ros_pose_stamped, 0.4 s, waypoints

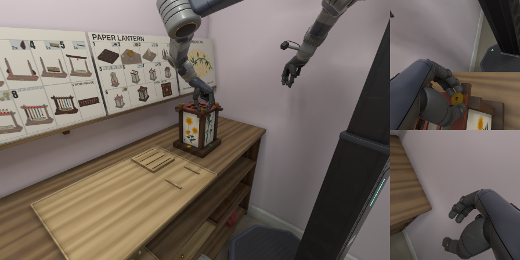R 303 -198 327, 0 0 -100, 83 -56 0, 34, tips 15 23 125, 24 71 126, 6 71 125, -10 40 67, -21 39 60. L 410 222 232, 0 0 -100, 55 84 -1, 17, tips 16 -30 124, 23 -61 125, 5 -62 125, -10 -42 56, -22 -41 51. Base. Camera -255 693 498, 76 -49 -41, -53 -85 3
right_pose: {position: {x: 0.3034, y: -0.1981, z: 0.3275}, orientation: {x: 0.883, y: 0.469, z: 0.000, w: 0.002}}
right_gripper: {position: 0.0337}
right_thumb: {thumb_x: 0.0149, thumb_y: 0.0226, thumb_z: 0.1246}
right_index: {index_x: 0.0238, index_y: 0.0713, index_z: 0.1255}
right_middle: {middle_x: 0.0063, middle_y: 0.0712, middle_z: 0.1251}
right_ring: {ring_x: -0.0098, ring_y: 0.0402, ring_z: 0.0666}
right_little: {little_x: -0.0212, little_y: 0.0392, little_z: 0.0599}
left_pose: {position: {x: 0.4097, y: 0.2225, z: 0.2321}, orientation: {x: -0.285, y: -0.959, z: 0.003, w: 0.002}}
left_gripper: {position: 0.0171}
left_thumb: {thumb_x: 0.0156, thumb_y: -0.0296, thumb_z: 0.1237}
left_index: {index_x: 0.0233, index_y: -0.0614, index_z: 0.1251}
left_middle: {middle_x: 0.0053, middle_y: -0.0621, middle_z: 0.1250}
left_ring: {ring_x: -0.0101, ring_y: -0.0417, ring_z: 0.0562}
left_little: {little_x: -0.0217, little_y: -0.0413, little_z: 0.0509}
base: {forward: 0.0000, left: 0.0000, turn_left: 0.000}

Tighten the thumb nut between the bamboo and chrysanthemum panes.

right_pose: {position: {x: 0.3030, y: -0.1981, z: 0.3276}, orientation: {x: 0.883, y: 0.469, z: 0.000, w: 0.002}}
right_gripper: {position: 0.0338}
right_thumb: {thumb_x: 0.0150, thumb_y: 0.0228, thumb_z: 0.1246}
right_index: {index_x: 0.0237, index_y: 0.0709, index_z: 0.1255}
right_middle: {middle_x: 0.0063, middle_y: 0.0707, middle_z: 0.1250}
right_ring: {ring_x: -0.0099, ring_y: 0.0411, ring_z: 0.0661}
right_little: {little_x: -0.0213, little_y: 0.0391, little_z: 0.0597}
left_pose: {position: {x: 0.4100, y: 0.2226, z: 0.2321}, orientation: {x: -0.635, y: -0.773, z: -0.001, w: 0.001}}
left_gripper: {position: 0.0021}
left_thumb: {thumb_x: 0.0165, thumb_y: -0.0471, thumb_z: 0.1178}
left_index: {index_x: 0.0219, index_y: -0.0525, index_z: 0.1221}
left_middle: {middle_x: 0.0053, middle_y: -0.0534, middle_z: 0.1216}
left_ring: {ring_x: -0.0100, ring_y: -0.0431, ring_z: 0.0556}
left_little: {little_x: -0.0211, little_y: -0.0409, little_z: 0.0511}
base: {forward: 0.0000, left: -0.0001, turn_left: -0.001}
